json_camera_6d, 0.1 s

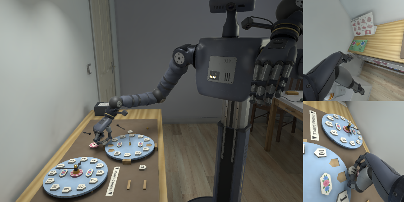R -254 223 1139, 2 95 31, -71 23 -67, 13, tips 18 27 106, 18 66 108, 7 45 63, -10 42 56, -22 42 51. L 277 -18 534, 2 95 30, 66 -24 71, 96, tips 15 12 123, 21 -106 124, 4 -106 125, -12 -107 122, -28 -104 102. Base. Camera 607, -2 -95 -30
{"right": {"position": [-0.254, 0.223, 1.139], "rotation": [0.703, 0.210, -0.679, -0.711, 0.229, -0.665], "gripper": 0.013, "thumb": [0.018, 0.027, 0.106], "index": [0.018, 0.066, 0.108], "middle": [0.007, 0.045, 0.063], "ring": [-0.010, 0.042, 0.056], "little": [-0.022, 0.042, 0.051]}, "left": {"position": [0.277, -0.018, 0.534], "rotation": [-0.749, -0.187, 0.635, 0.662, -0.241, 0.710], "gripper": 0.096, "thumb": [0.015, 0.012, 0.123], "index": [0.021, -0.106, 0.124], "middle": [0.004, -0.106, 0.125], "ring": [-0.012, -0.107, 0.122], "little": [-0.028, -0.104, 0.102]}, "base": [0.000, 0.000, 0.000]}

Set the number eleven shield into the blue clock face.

{"right": {"position": [-0.237, 0.231, 1.122], "rotation": [0.881, 0.127, -0.457, -0.474, 0.271, -0.838], "gripper": 0.000, "thumb": [0.018, 0.033, 0.104], "index": [0.019, 0.060, 0.105], "middle": [0.007, 0.044, 0.063], "ring": [-0.010, 0.042, 0.057], "little": [-0.022, 0.042, 0.051]}, "left": {"position": [0.277, -0.018, 0.533], "rotation": [-0.749, -0.186, 0.635, 0.662, -0.241, 0.710], "gripper": 0.096, "thumb": [0.015, 0.012, 0.123], "index": [0.021, -0.106, 0.124], "middle": [0.004, -0.106, 0.125], "ring": [-0.012, -0.107, 0.122], "little": [-0.028, -0.104, 0.102]}, "base": [0.000, 0.000, 0.000]}
